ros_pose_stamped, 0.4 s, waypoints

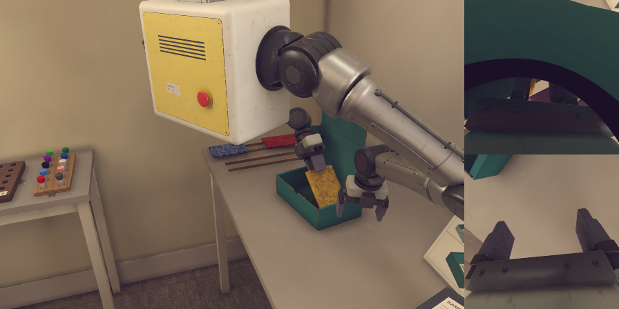R 251 -251 922, 7 20 -98, 64 -76 -11, 94. L 374 -29 923, -23 -61 -76, -26 -71 65, 28. Base. Camera -615 -711 1565, 61 66 -44, 72 -69 -6
right_pose: {position: {x: 0.2508, y: -0.2507, z: 0.9217}, orientation: {x: -0.936, y: -0.337, z: -0.068, w: 0.081}}
right_gripper: {position: 0.0936}
left_pose: {position: {x: 0.3744, y: -0.0285, z: 0.9228}, orientation: {x: 0.923, y: -0.165, z: -0.061, w: 0.344}}
left_gripper: {position: 0.0279}
base: {forward: 0.0000, left: 0.0000, turn_left: 0.000}

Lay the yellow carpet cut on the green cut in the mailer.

right_pose: {position: {x: 0.2505, y: -0.2505, z: 0.9217}, orientation: {x: -0.936, y: -0.337, z: -0.068, w: 0.081}}
left_pose: {position: {x: 0.3809, y: -0.0106, z: 0.8771}, orientation: {x: 0.951, y: -0.172, z: -0.044, w: 0.252}}
left_gripper: {position: 0.0549}
base: {forward: -0.0002, left: -0.0001, turn_left: 0.000}
